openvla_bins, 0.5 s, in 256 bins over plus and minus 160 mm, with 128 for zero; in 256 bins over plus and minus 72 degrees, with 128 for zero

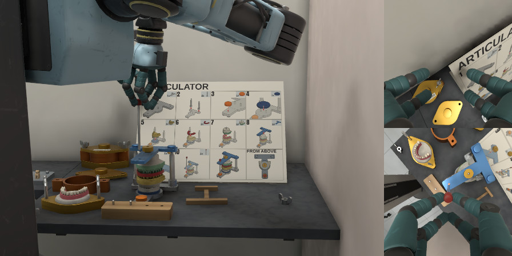R -109 -59 1091, -11 96 26, 66 -12 74, 8, tips 19 -11 130, 19 13 130, -19 5 130, -19 -5 130. L -169 -137 1408, 32 67 67, 78 21 -59, 49, tips 18 33 116, 19 -33 116, -19 -32 116, -19 32 116. Base. Camera 398, -1 -98 -19

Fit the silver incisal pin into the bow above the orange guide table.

127 130 129 128 128 128 0 128 128 128 128 128 128 128 128 128 128 128 128 128 128 128 128 128 128 113 128 128 128 128 128 128 128 128 128 128 128 128 128 128 128
